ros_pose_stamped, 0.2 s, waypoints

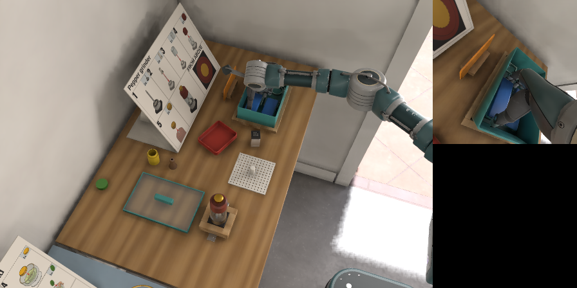R 659 -437 33, 0 18 -98, -3 -98 -18, 96, tips 15 -12 123, 22 104 125, 5 103 125, -12 98 122, -28 98 106. Base. Camera 465 539 1205, 18 -54 -82, -95 -32 0
pose: {position: {x: 0.6589, y: -0.4368, z: 0.0330}, orientation: {x: -0.996, y: 0.017, z: -0.001, w: 0.088}}
gripper: {position: 0.0960}
thumb: {thumb_x: 0.0153, thumb_y: -0.0121, thumb_z: 0.1226}
index: {index_x: 0.0215, index_y: 0.1035, index_z: 0.1248}
middle: {middle_x: 0.0045, middle_y: 0.1029, middle_z: 0.1248}
ring: {ring_x: -0.0121, ring_y: 0.0976, ring_z: 0.1217}
little: {little_x: -0.0281, little_y: 0.0980, little_z: 0.1057}
base: {forward: 0.0000, left: 0.0000, turn_left: 0.000}

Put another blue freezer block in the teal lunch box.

pose: {position: {x: 0.6589, y: -0.4373, z: 0.0322}, orientation: {x: -0.996, y: 0.017, z: -0.002, w: 0.092}}
gripper: {position: 0.0863}
thumb: {thumb_x: 0.0143, thumb_y: -0.0021, thumb_z: 0.1246}
index: {index_x: 0.0205, index_y: 0.0905, index_z: 0.1278}
middle: {middle_x: 0.0046, middle_y: 0.0949, middle_z: 0.1258}
ring: {ring_x: -0.0122, ring_y: 0.0976, ring_z: 0.1217}
little: {little_x: -0.0280, little_y: 0.0981, little_z: 0.1059}
base: {forward: 0.0005, left: -0.0002, turn_left: 0.000}
